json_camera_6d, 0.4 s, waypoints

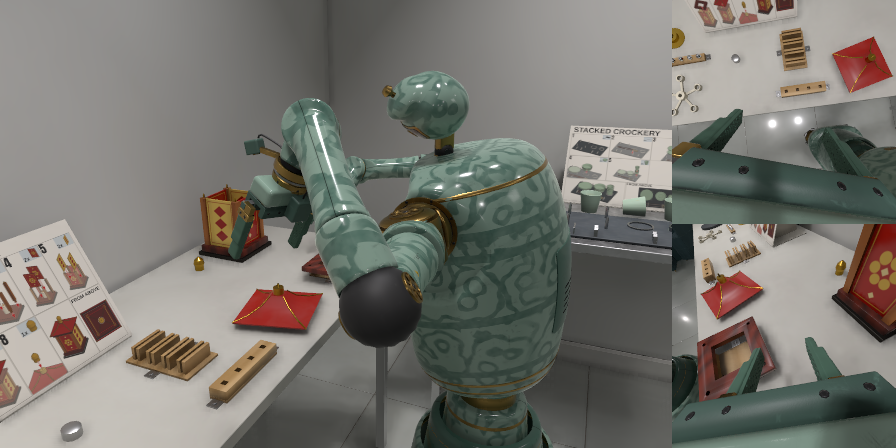R -50 -6 1617, -54 77 -34, -73 -23 64, 58. L -111 32 874, -37 79 48, 70 -11 71, 110. Base. Camera 649, -2 -94 -33
{"right": {"position": [-0.050, -0.006, 1.617], "rotation": [-0.419, -0.597, -0.684, -0.731, -0.226, 0.644], "gripper": 0.058}, "left": {"position": [-0.111, 0.032, 0.874], "rotation": [-0.615, -0.598, 0.514, 0.696, -0.105, 0.710], "gripper": 0.110}, "base": [0.000, 0.000, 0.000]}

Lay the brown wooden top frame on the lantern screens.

{"right": {"position": [-0.040, 0.052, 1.562], "rotation": [-0.253, -0.591, -0.766, -0.906, -0.132, 0.401], "gripper": 0.058}, "left": {"position": [-0.111, 0.032, 0.874], "rotation": [-0.615, -0.598, 0.514, 0.696, -0.105, 0.710], "gripper": 0.110}, "base": [0.000, 0.000, 0.000]}
